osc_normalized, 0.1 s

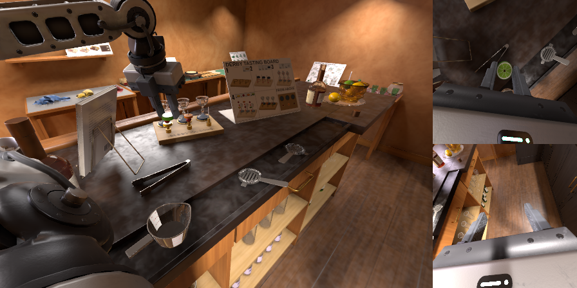R 530 -232 246, 84 12 -53, 14 -99 0, 76. L 315 483 212, 29 18 -94, 53 -85 0, 30. Base. Head 48 30. Camera 101 67 382, 58 64 -50, 74 -67 0

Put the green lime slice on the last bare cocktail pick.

[0.000, 0.000, 0.000, 0.000, 0.000, 0.000, -0.39, 0.000, 0.000, 0.000, 0.000, 0.000, 0.000, 0.46, 0.160, 0.000, 0.001, 0.000, 0.000]
